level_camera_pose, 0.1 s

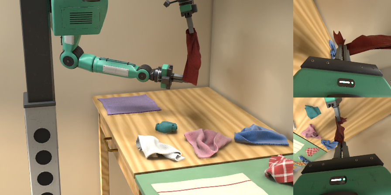R 207 295 1989, 23 97 -7, 23 2 97, 4. L 190 528 1980, 97 10 -22, 3 -96 -29, 4. Base. Camera 846, 0 30 95, 100 0 0
R552574747523597493523502597004 L548632745597510478503404471004 B500500500

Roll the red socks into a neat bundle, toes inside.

R552574747523597493523502597003 L548632745597509479500409458002
